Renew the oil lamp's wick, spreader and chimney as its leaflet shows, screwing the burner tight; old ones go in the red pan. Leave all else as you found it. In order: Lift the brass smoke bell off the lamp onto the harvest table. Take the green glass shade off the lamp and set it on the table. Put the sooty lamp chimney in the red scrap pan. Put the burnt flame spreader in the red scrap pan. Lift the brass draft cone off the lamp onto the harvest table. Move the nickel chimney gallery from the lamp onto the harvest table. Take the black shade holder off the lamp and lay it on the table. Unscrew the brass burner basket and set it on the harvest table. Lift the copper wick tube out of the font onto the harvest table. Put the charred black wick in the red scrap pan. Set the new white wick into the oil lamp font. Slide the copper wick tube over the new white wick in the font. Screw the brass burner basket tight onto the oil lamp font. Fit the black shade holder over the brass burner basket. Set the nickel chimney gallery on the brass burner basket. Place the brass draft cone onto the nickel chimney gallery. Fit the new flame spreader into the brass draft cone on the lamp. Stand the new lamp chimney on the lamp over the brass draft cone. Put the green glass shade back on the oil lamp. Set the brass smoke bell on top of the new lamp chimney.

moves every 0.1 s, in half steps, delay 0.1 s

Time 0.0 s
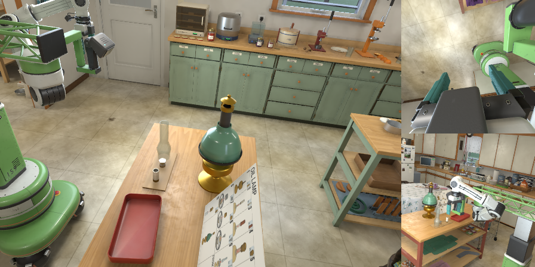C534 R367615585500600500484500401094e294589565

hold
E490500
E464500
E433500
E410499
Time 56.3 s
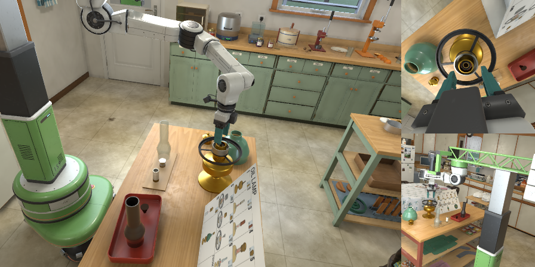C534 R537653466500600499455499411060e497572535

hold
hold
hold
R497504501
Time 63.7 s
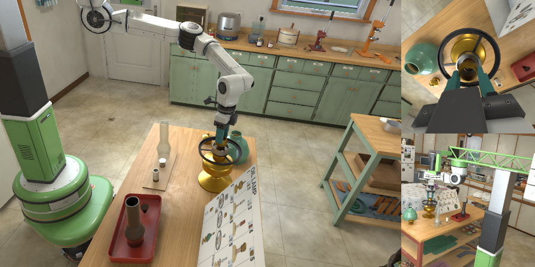C534 R537652467500600500455500411043e497573536

R446442460e503466495
R426472446e501480480
R417498442e501494471
R417524442e500510464
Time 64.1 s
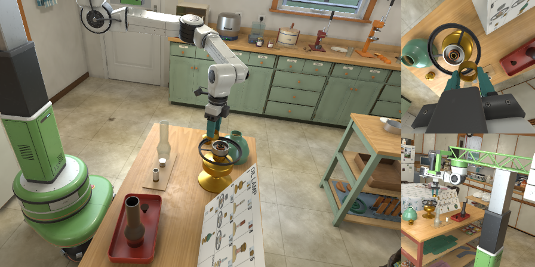C534 R525642458500600500455500411043e498566535

R422544446e499524457
R433558451e496530458
R443578461e493544459
R459590471e491554464
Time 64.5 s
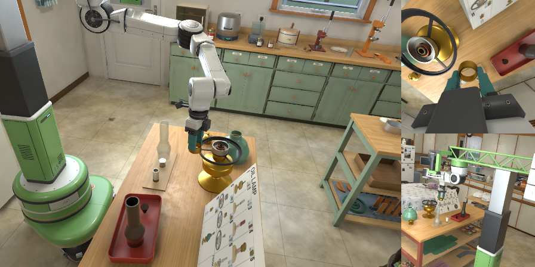C534 R509653447500600500455500411043e498569526

R469594478e488556465
R477600484e485558472
R482602487e481562471
R487602489e477564473
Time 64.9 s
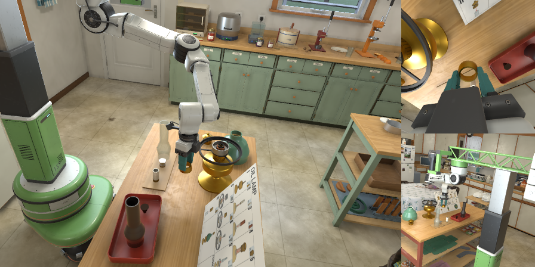C534 R503675443500600500455500411043e495582519

R490602493e475564474
R493598496e473560478
R496586498e473552478
R498564499e478540482
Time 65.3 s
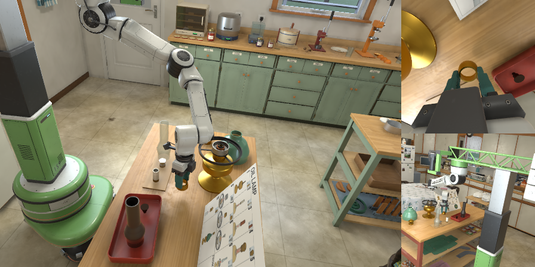C534 R501696441500600500455500411043e489596512

R500540500e486524488
R500518500
hold
hold
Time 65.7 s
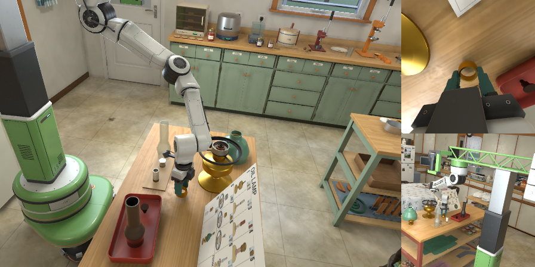C534 R501704441500600500455500411043e486602509

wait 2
R500502500
R500506500
R500512500
R500516500
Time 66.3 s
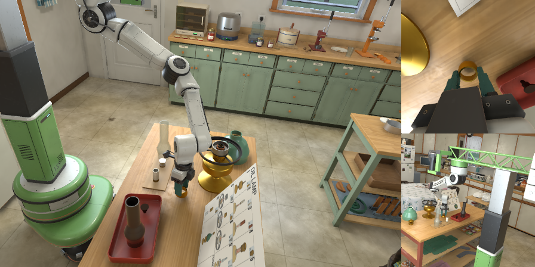C534 R501705441500600500455500411043e486602509

R500514500
R500510500500500500517
R500504500
hold
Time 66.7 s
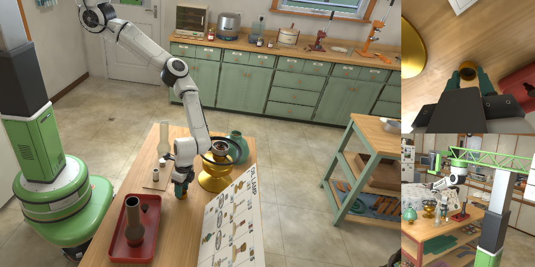C534 R501708441500600500455500411043e484604508

hold
hold
hold
hold
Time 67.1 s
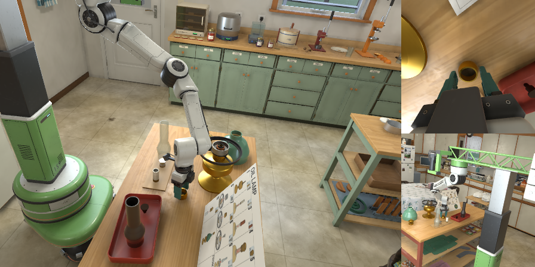C534 R501708441500600500455500411058e484604508

hold
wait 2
R500484500
R500462500500500500526
R500434500
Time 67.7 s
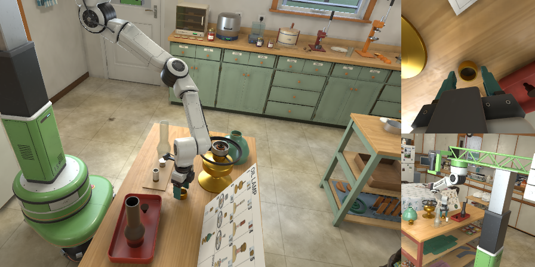C534 R501707441500600500455500411060e485604509

R502410501e532442525
R504396502e533430528
R503392504e529432528
R505392504e524434528
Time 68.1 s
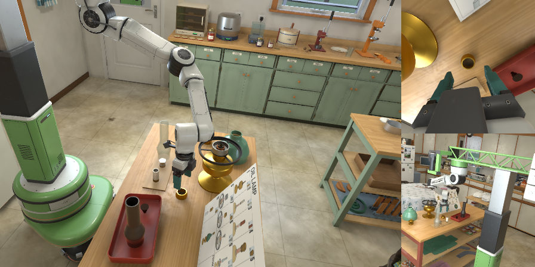C534 R501689441500600500455500411079e491592514

R506392505e521438526
R510392507e518434522
R513392509e514436525
R518394513e512438526
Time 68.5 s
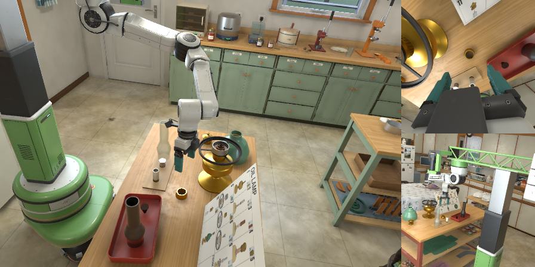C534 R503666442500600500455500411086e496578520

R525400517e508444529
R540410527e506452534
R555428538e504460538
R570468548e502480537
